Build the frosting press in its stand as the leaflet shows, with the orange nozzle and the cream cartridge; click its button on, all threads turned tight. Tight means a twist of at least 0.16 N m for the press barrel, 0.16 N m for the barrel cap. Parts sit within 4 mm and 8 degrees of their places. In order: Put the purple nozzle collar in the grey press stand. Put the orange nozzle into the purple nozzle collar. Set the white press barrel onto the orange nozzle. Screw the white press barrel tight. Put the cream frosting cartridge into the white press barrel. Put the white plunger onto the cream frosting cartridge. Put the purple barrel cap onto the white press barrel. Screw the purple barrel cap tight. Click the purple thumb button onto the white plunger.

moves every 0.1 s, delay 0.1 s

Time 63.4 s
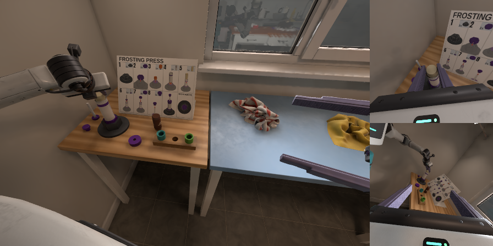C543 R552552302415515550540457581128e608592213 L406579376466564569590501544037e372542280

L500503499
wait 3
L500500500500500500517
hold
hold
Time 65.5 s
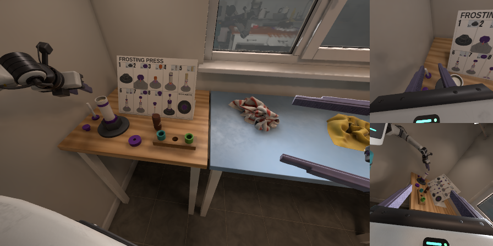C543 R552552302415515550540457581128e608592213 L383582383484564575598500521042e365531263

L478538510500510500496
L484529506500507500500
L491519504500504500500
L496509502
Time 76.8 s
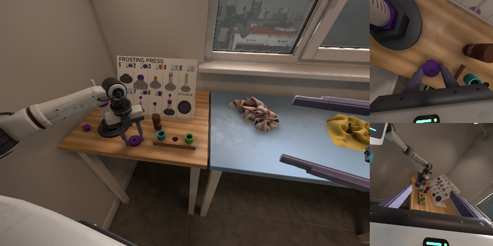C543 R552552302415515550540457581128e608592213 L440624350500600501590499543054e387559296

L495477501499492500500
L489465501499483500500
L485457502500474500500
L483453502500470501500
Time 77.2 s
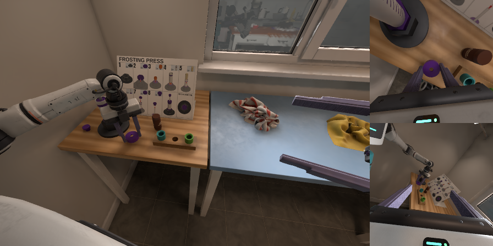C543 R552552302415515550540457581128e608592213 L437613350500600500580499560054e385554295

L482452501499470501500
L482452502499470500500
L482453502500470500500e497477502
L482453501500470501500e496471501
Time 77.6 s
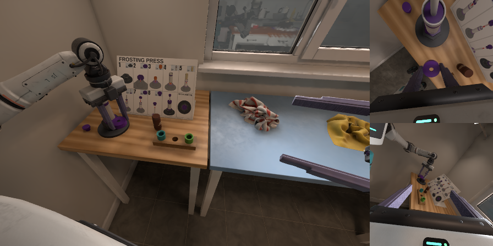C543 R552552302415515550540457581128e608593213 L429591351500600500545500589054e383547296

L482452502500470500500e498474501
Re500499498 L484457503500471500500e500472501
L485462504499473501500e500467498
L483462509500471501500e502464499
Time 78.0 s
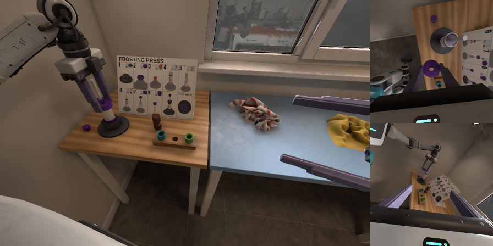C543 R552552302415515550540457581128e608592213 L422572352500600500502500600054e383534296

L480461516501466500500e506464501
L478469526501465500500e513465506
L479481537501467501500e521471512
L481492540501471501500
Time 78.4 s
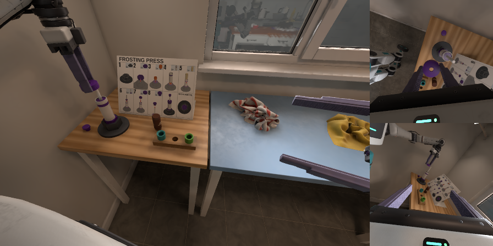C543 R552552302415515550540457581128e609592213 L413557360500600499454501589054e389519299

L485499535501477501500
L490504525501485501500
L495508514501493501500
L498509506501498501500
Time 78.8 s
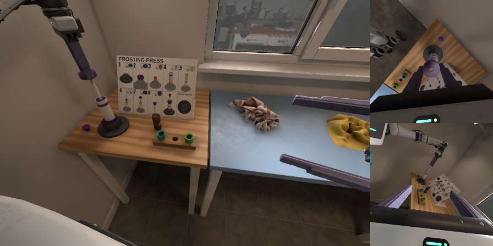C543 R552552302415515550540457581128e609592213 L407557373500600499429500570054e397517304

hold
L500501501
L500500501500500500500
hold
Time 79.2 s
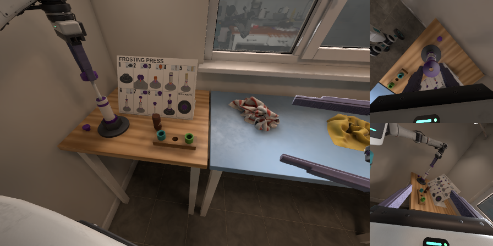C543 R552552302415515550540457581128e609592213 L406558374499600500428499569054e397517304

hold
L501507499
L501514499
L500515500
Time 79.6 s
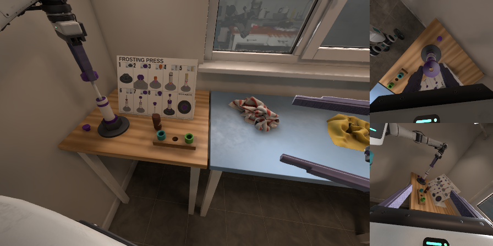C543 R552552302415515550540457581128e608592213 L406561374499600500428499569054e395519304

L500512500
L501515500
L501520500
L500524500
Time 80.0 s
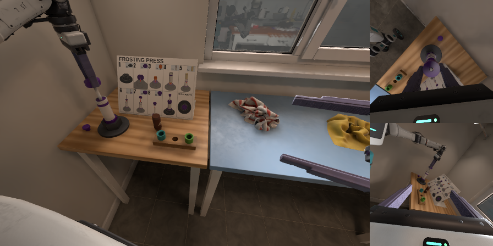C543 R552552302415515550540457581128e608592213 L407567374499600500428499570054e393522303

L499526500
L500525500
L500522500
L500516500
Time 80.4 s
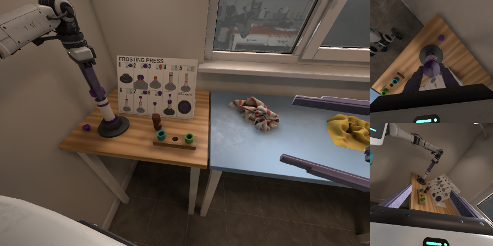C543 R552552302415515550540457581128e609592213 L407578374499600500428499570054e391526302

L500510500
L500507499
L500506500
hold
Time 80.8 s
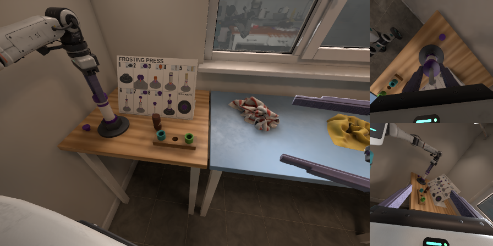C543 R552552302415515550540457581128e609592213 L407583374499600500428499569054e390528302

hold
hold
L500502500500517500500
L500502500500534500500
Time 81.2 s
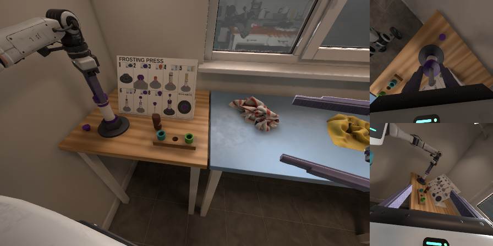C543 R552552302415515550540457581128e608592213 L406583374499600500435499576054e390528302

L501502500499546500500
L501502500499554500500e501498501
L501502500499557500500
L501502499499557500500
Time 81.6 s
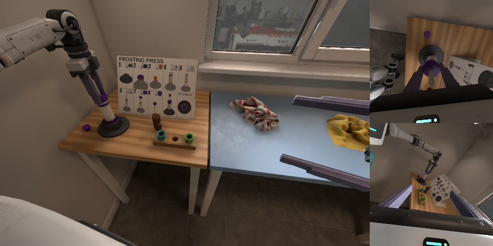C543 R552552302415515550540457581128e608592213 L407583374499600500505500600054e390528302

L501502499499557500500
L501502499499557500500
L501502498499558500500
L500502498499558500500
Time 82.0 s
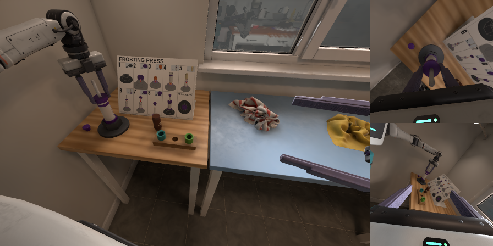C543 R552552302415515550540457581128e608592213 L407583374499600501579500561054e389528301

L500502498498557500500e501497500
L500502499498557500500
L500502499499557501500
L500502499499557501500
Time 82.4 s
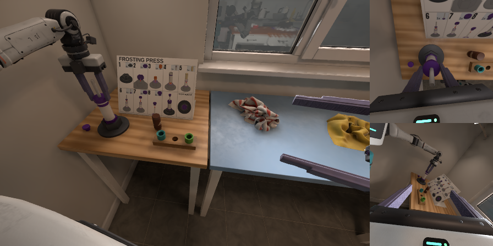C543 R552552302415515550540457581128e609592213 L407583374499600501598501481054e389528301

L499502499499558500500
L499502499499558500500
L499502499499557500500
L499502499499557501500
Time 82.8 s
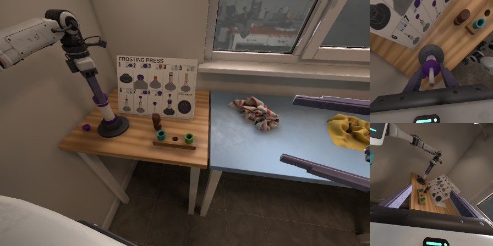C543 R552552302415515550540457581128e609592213 L407583374500600501549501413054e389528301

L499502499499557501500
L499502500499557500500e500497499
L499502500499557500500
L499502500499557500500
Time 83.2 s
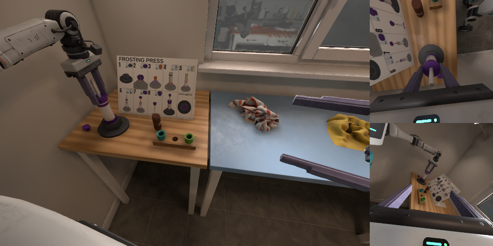C543 R552552302415515550540457581128e608592213 L406584374500600500467500406054e389528301

L499502500499557501500
L499502500499557501500
L500502500499553500500
L499502500499545500500
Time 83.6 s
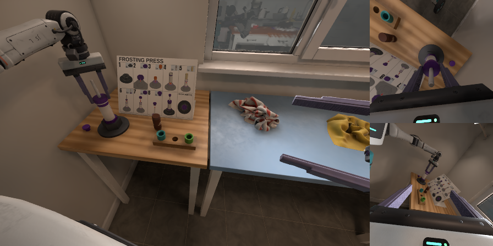C543 R552552302415515550540457581128e608592213 L406584374500600500408500461054e389529302

L500502500500527500500
hold
hold
hold
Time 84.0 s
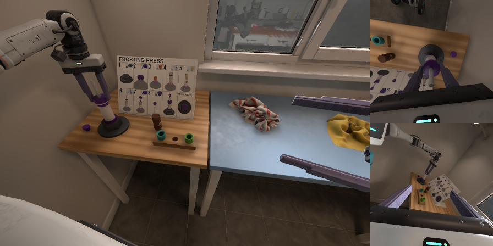C543 R552552302415515550540457581128e608592213 L406584374499600500401500484054e389529302

L500500500
hold
hold
hold
L500500500500500500512
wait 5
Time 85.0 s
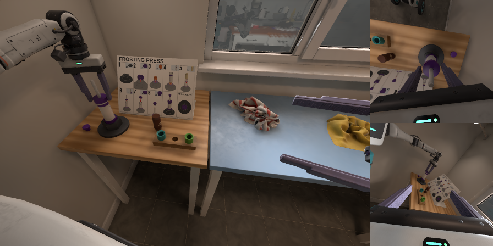C543 R552552302415515550540457581128e609592213 L406584374499600500401499484066e389529302

L500501500500494500500
L500501500500479500500
L500501500500463500500
L500501500500452500500
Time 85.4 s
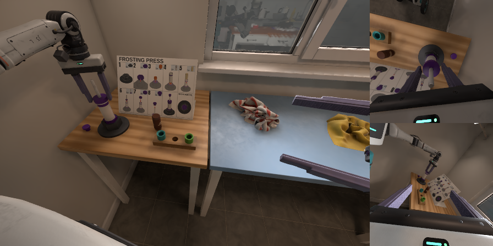C543 R552552302415515550540457581128e609592213 L406584374499600500407500463066e389529302

L500500500500446500500
L500500500500444500500
L500500500501443500500
L500500500501443500500
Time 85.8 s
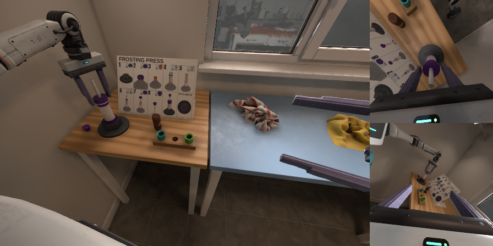C543 R552552302415515550540457581128e609592213 L406584374499600500463499407066e389530302

L500500500501444500500e499498499
L500500500500444500500
L500500500500443500500
L500500499501443500500
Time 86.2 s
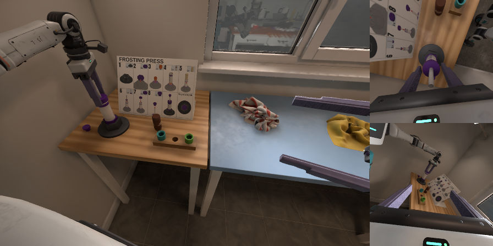C543 R552552302415515550540457581128e608592213 L406585374499600500546500411066e390530302

L500500500501444500500
L500500500501444500500e500498500
L500500500500443500500
L501499500501443500500
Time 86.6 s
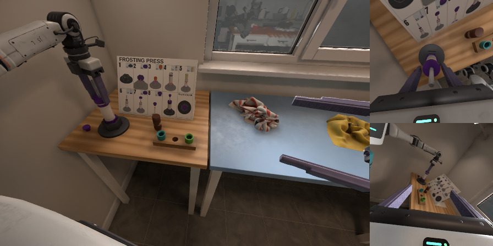C543 R552552302415515550540457581128e608592213 L406584374499600500597501477066e390529302

L500500500501444500500
L499501500501444500500
L500501500500444500500
L501500500500444500500e501498500
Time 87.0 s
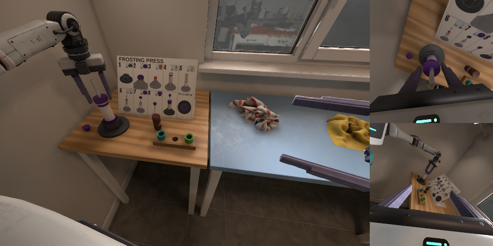C543 R552552302415515550540457581128e608592213 L406584374499600500581501558066e389530302

L501499500501443500500
L500499500501443500500
L499500500500444500500
L499501500500444500500
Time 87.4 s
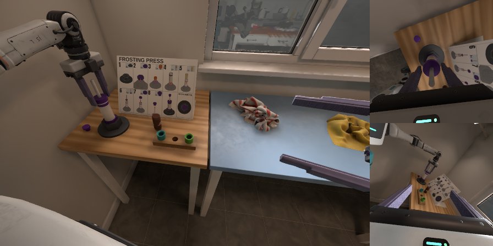C543 R552552302415515550540457581128e608592213 L407584374499600500509500600066e389529302

L500501500501445500500e499497499
L500500499501449500500
L500499499500460500493
L500500500500480500500
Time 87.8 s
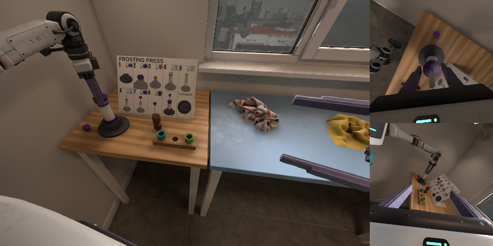C543 R552552302415515550540457581128e609592213 L406584373499600500436499577066e389528301

L501500500500495500500
L500500500500500500493
L500500500500500500493
L500500500500500500493
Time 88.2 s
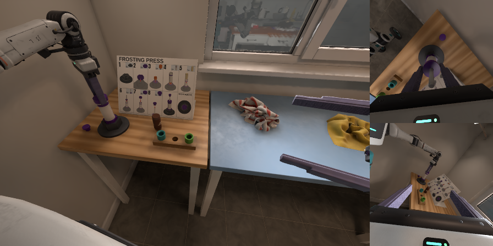C543 R552552302415515550540457581128e609592213 L406584374499600500428499569055e389528301

hold
L500500500500500500493
L500500500500500500504
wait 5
L501500500500517500500
L501500500499535500500
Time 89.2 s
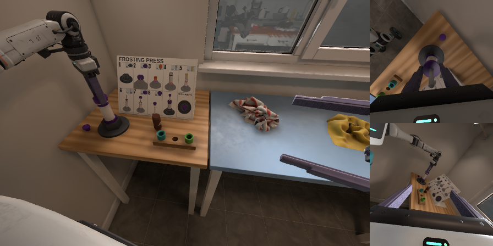C543 R552552302415515550540457581128e609592213 L406584374499600500435499576054e389529301

L500500500499546500500
L500500500499553499500
L500500499499556499500
L501500499499556500500
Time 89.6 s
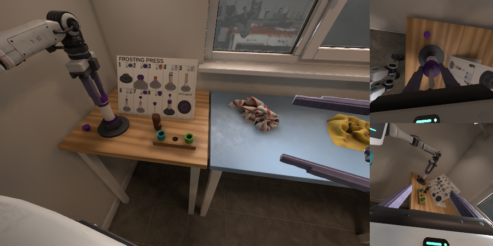C543 R552552302415515550540457581128e609592213 L406584374499600500506500600054e389529301

L501500499499556500500
L500500499499557500500e500497500
L500501499499557500500
L500501499499556500500
